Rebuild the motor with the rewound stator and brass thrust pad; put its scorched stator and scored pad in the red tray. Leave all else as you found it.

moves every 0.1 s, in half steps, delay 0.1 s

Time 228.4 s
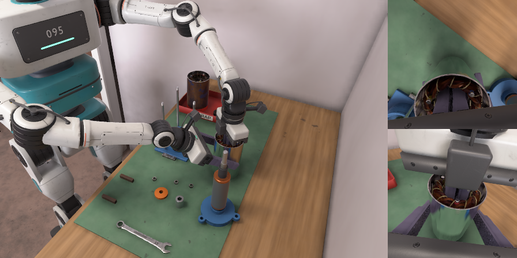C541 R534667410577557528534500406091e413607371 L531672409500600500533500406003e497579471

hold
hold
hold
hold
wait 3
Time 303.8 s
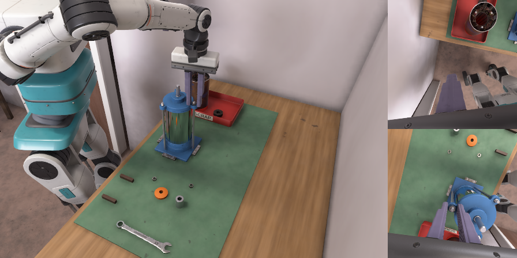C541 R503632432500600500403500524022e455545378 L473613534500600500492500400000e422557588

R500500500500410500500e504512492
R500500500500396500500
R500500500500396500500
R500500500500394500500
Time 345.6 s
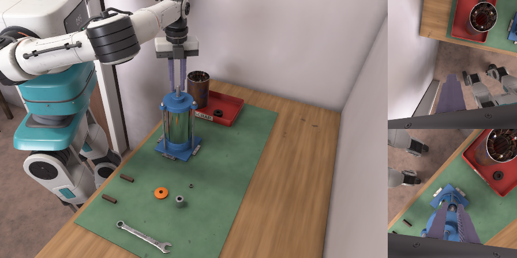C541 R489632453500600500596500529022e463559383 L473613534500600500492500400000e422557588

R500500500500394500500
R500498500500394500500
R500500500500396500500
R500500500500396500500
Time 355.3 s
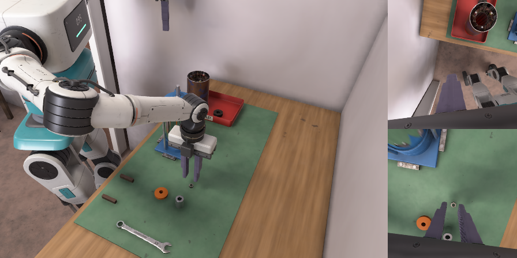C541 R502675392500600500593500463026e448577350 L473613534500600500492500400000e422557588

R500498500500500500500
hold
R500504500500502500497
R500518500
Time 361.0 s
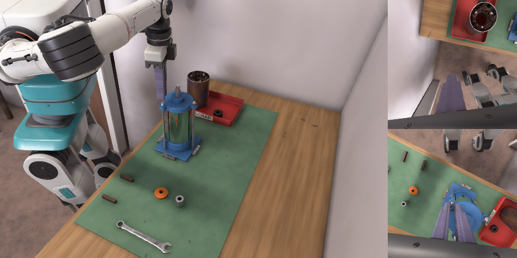C541 R478625430500600500514500599012e451556360 L473613534500600500492500400000e422557588

R502520500
R500514500
R500512500
R500508500
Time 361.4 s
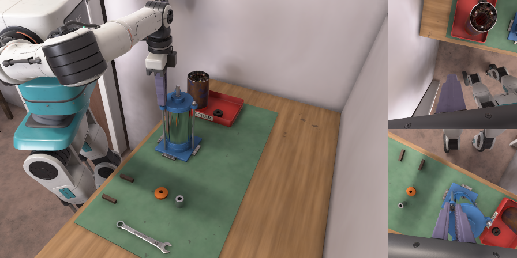C541 R478630430499600500514500599012e452558360 L473613534500600500492500400000e422557588

hold
hold
R500502500500546500500
R500502500500592498500
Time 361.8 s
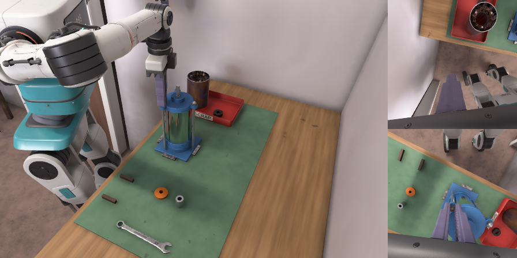C541 R478631430500600500518500598012e452558360 L473613534500600500492500400000e422557588

R500502500500608500500e494480504
R500502500500610500500
R500502500500610500500
R500502500500610500500e494480506
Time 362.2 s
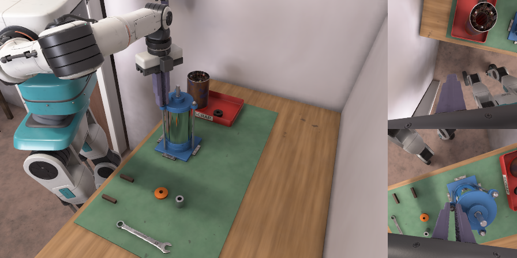C541 R478631430500600500584500554012e451555361 L473613534500600500492500400000e422557588

R500502500500610500500
R500502500500610500500
R500502500500610500500e492478508
R500502500500610500500
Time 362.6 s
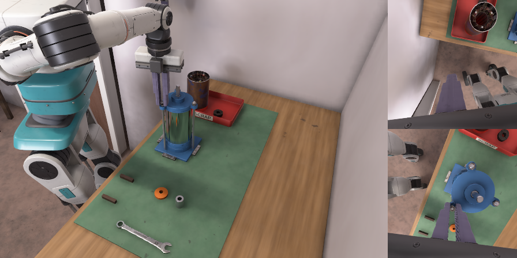C541 R478631430500600500596500473012e449551362 L473613534500600500492500400000e422557588

R500502500500610500500
R500502500500610500500e492476510
R500502500500610500500
R500502500500610500500
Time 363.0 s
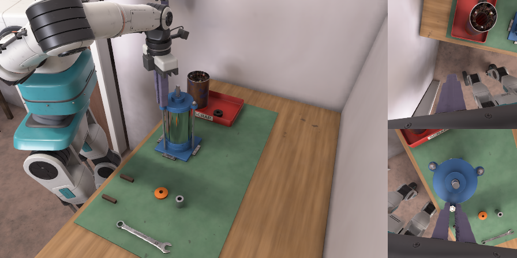C541 R478631430500600500544500410012e448546364 L473613534500600500492500400000e422557588

R500502500500610500500e491474514
R500502500500610500500
R500502500500608500500
R500502500500608500500e494488510
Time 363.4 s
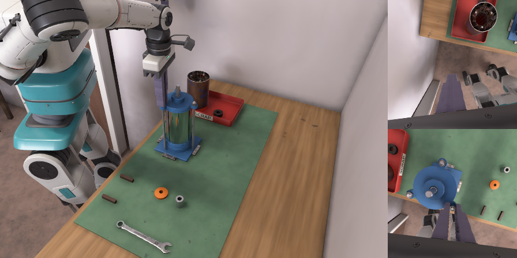C541 R478631430500600500463500407012e445540367 L473613534500600500492500400000e422557588

R500502500500610500500e498494506
R500502500500602500510e502502500
R500502500500564500500
hold
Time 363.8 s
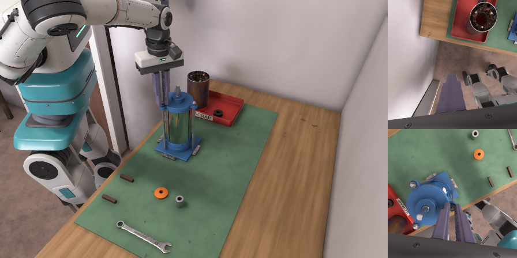C541 R478631430500600500409500458012e445538368 L473613534500600500492500400000e422557588

hold
hold
R500500500500500500500
R500498500500492500500
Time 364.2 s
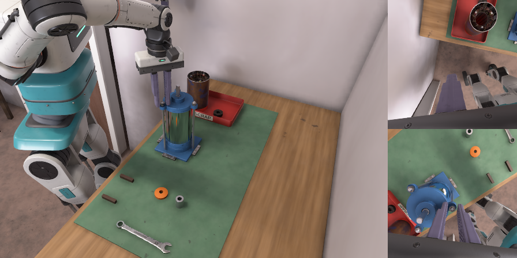C541 R478632430500600500407500462022e445538368 L473613534500600500492500400000e422557588

R500500500500454500500
R502500500500416500500
R502500500500398500500
R500500500500396500500
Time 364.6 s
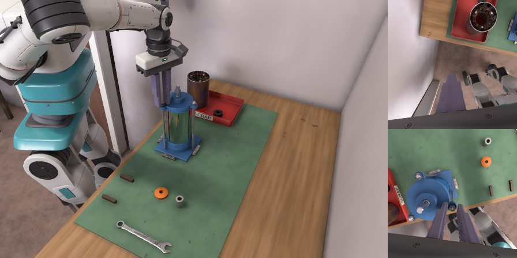C541 R478632430500600500432500427022e446541366 L473613534500600500492500400000e422557588

R500500500500396500500
R500500500500394500500
R500500500500394500500e506518492
R500500500500394500500
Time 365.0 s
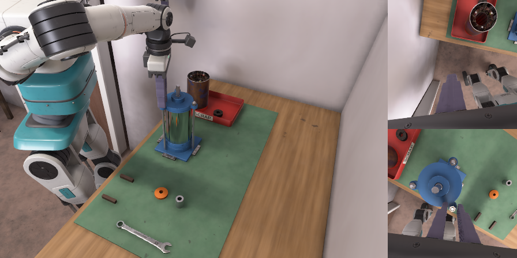C541 R478632430500600500506500400022e448547363 L473613534500600500492500400000e422557588

R500500500500394500500
R500500500500394500500
R500502500500394500500e506516494
R500502500500396500500
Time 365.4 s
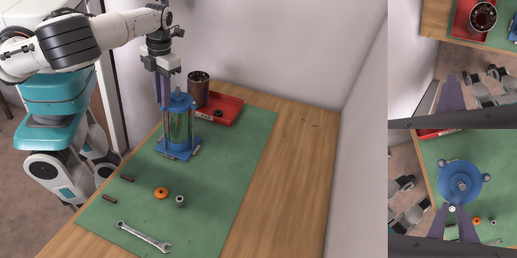C541 R478632430500600500576500435022e450552362 L473613534500600500492500400000e422557588

R500500500500396500500
R500500500500394500500e504516496
R500500500500394500500
R500500500500394500500
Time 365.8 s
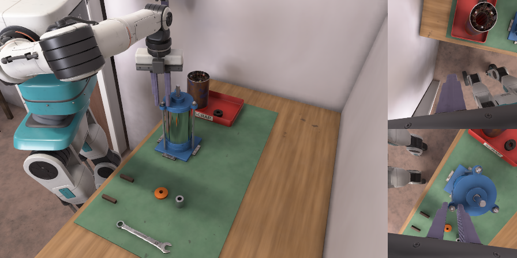C541 R479632430500600500600500510022e451556360 L473613534500600500492500400000e422557588

R500500500500394500500e504514498
R500500500500396500500
R500500500498396500500
R500500500498394500500
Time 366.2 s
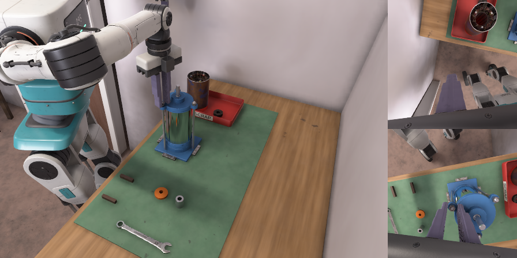C541 R478632430500600500562500578022e452559360 L473613534500600500492500400000e422557588

R500500500500394500500e504510502
R500500500500394502500
R500500500500394500500
R500502500500394500500e502512496
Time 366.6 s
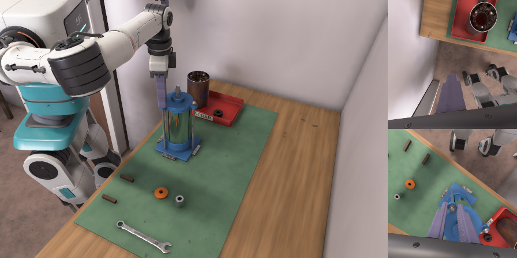C541 R478631430500600500486500599022e453562359 L473613534500600500492500400000e422557588

R500500500500394500500
R500500500500402500500
R500500500500440500500
R500500500498480500500
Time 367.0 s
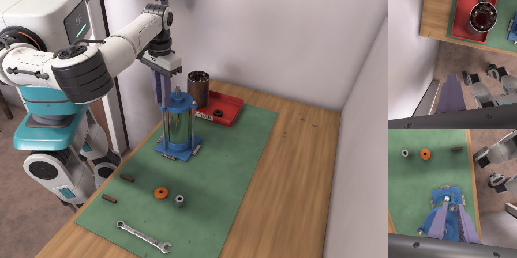C541 R478632430500600500423500564022e453565359 L473613534500600500492500400000e422557588

hold
R500500500500500500478
hold
hold
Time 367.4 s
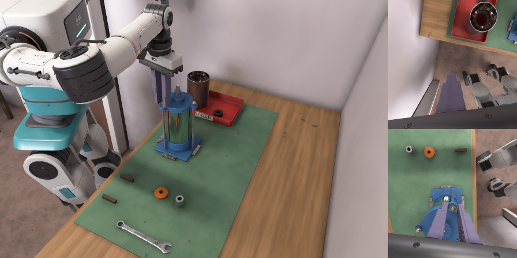C541 R479632430500600500421500561022e454566359 L473613534500600500492500400000e422557588

hold
hold
hold
R500500500500508500500
R500500500500546500500e498490502
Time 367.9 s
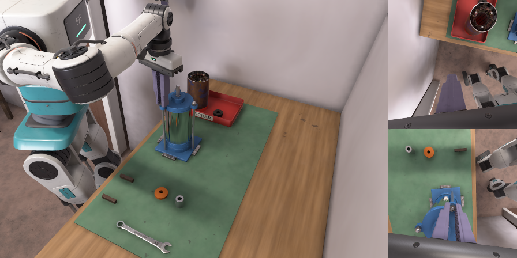C541 R478632430500600500421500561012e454566359 L473613534500600500492500400000e422557588

R500500500500588500500
R500500500500606500500
R500500500500610500500e496484502
R500500500500610500500
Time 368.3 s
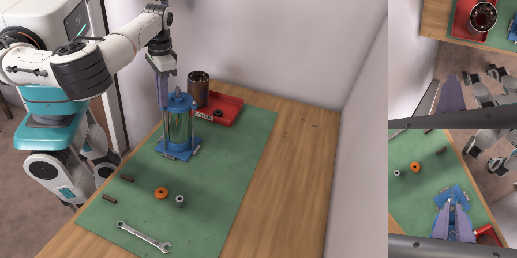C541 R478632430500600500465500594012e453564359 L473613534500600500492500400000e422557588

R500500500500610500500
R500500500500610500500e494480502
R500500500500610500500
R500500500500610500500
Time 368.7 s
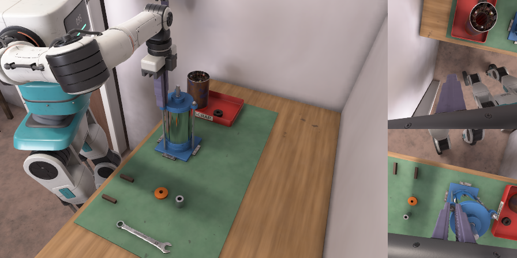C541 R478632430500600500546500589012e452560360 L473613534500600500492500400000e422557588

R500500500500610500500
R500500500500610500500e496482506
R500500500500610500500
R500500500500610500500
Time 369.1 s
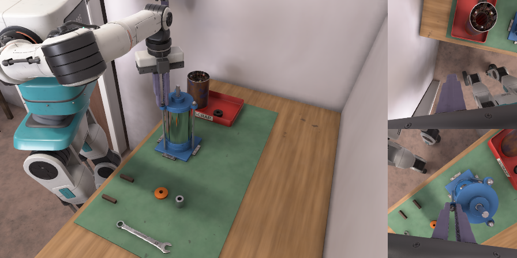C541 R478632430500600500597500525012e451557360 L473613534500600500492500400000e422557588

R500500500500608500500e494480506
R500500500500608500500
R500500500500610500500
R500500500500610500500e494478508
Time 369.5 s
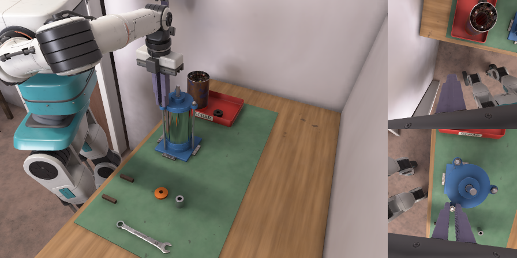C541 R478632430500600500584500445012e450553361 L473613534500600500492500400000e422557588

R500500500500610500500
R500500500500610500500
R500500500500610500500e492478510
R500500500500610500500
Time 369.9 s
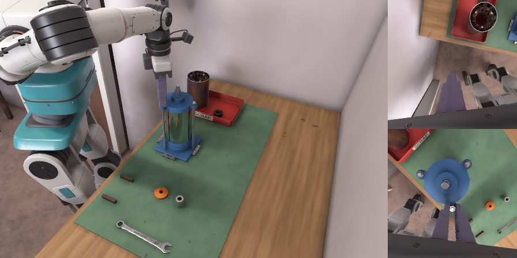C541 R478632430500600500515500401012e449549363 L473613534500600500492500400000e422557588

R500500500500610500500
R500500500500610500500e491474514
R500500500500610500500
R500500500500610500500
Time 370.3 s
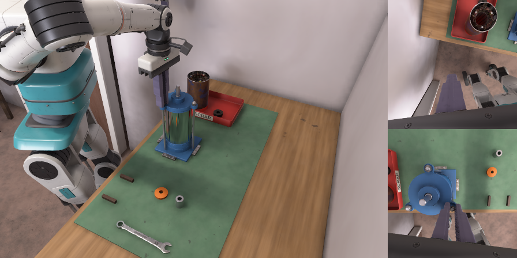C541 R478632430500600500436500423012e447543365 L473613534500600500492500400000e422557588

R500500500500602500510
R500500500500564500500e493480512
hold
hold
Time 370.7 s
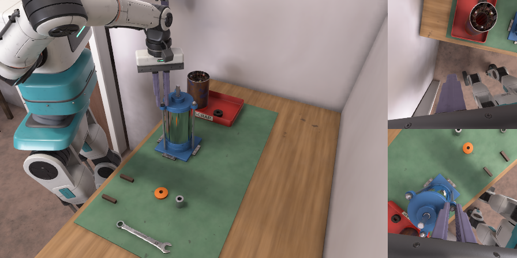C541 R478632430500600500402500481022e445538368 L473613534500600500492500400000e422557588

hold
hold
R500500500500456500500
R500500500500410500500
R500500500500396500500
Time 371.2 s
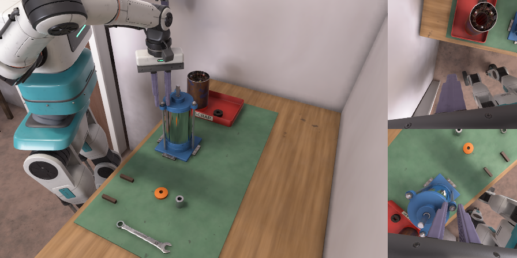C541 R478632430500600500405500469022e445539368 L473613534500600500492500400000e422557588

R500500500500394500500
R500500500500394500500e508522490
R500500500500394500500
R502500500500394500500
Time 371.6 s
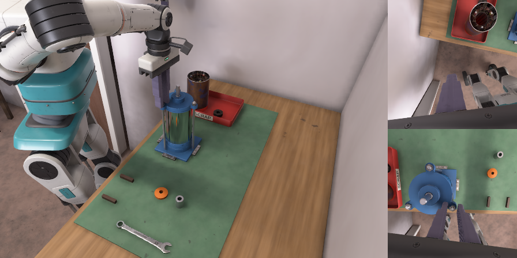C541 R478632430500600500456500410022e447545365 L473613534500600500492500400000e422557588

R500502500500396500500e508520492
R500500500500396500500
R500500500500394500500
R500500500500394500500
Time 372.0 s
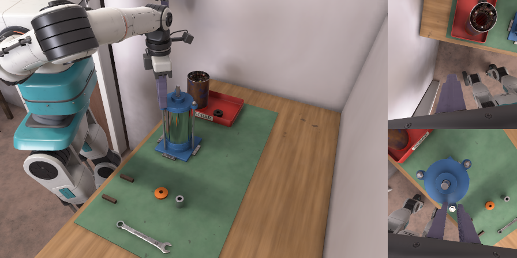C541 R478632430500600500534500406022e449550363 L473613534500600500492500400000e422557588

R500500500500394500500e504516494
R500500500500394502500
R500500500500396502500
R500500500500396500500e504514496
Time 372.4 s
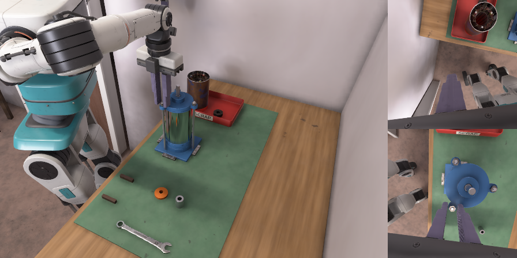C541 R478632430500600500592500460022e451554361 L473613534500600500492500400000e422557588

R500500500500394500500
R500500500500394500500
R500502500500394500500e504514496
R500502500500394500500
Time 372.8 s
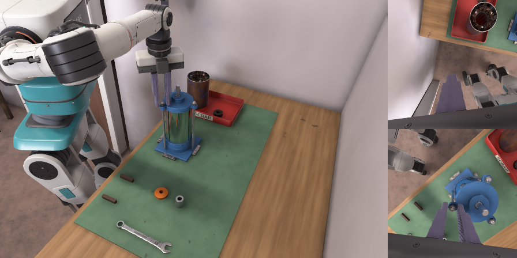C541 R478632430500600500593500538022e452558360 L473613534500600500492500400000e422557588

R500500500500394500500
R500500500500396500500
R500500500500396500500e504510502
R500500500500394500500
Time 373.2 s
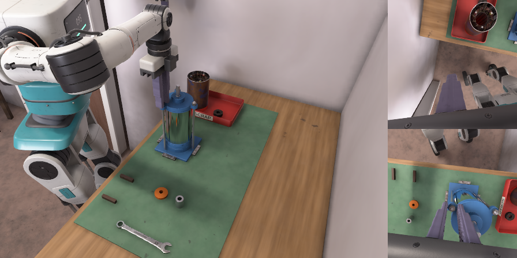C541 R478632430500600500537500593022e453562359 L473613534500600500492500400000e422557588

R500500500500394500500
R500500500498394500500e504510500
R500500500498402500500
R500500500500440500500
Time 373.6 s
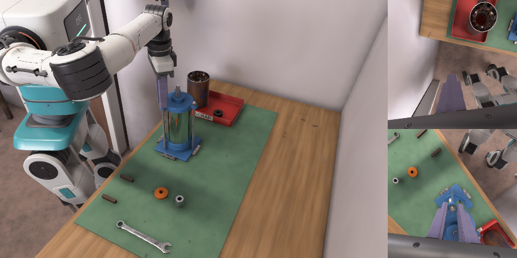C541 R478632430500600500458500591022e453564359 L473613534500600500492500400000e422557588

R500500500500478500500
hold
R500500500500500500478
hold
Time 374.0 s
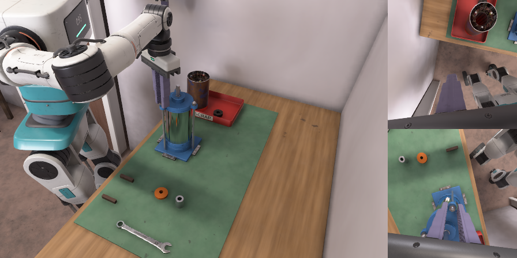C541 R478632430500600500435500576022e454565359 L473613534500600500492500400000e422557588

hold
hold
hold
hold
R500500500500508500500
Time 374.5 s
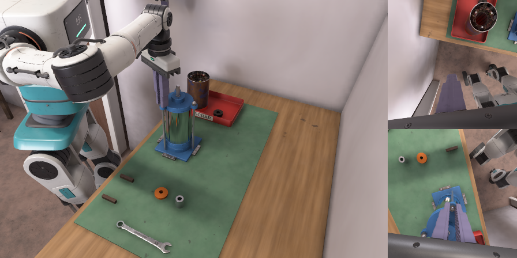C541 R478632430500600500435500576012e454565359 L473613534500600500492500400000e422557588

R500500500500548500500
R500500500500588500500e496484502
R500500500500606500500
R500500500500610500500
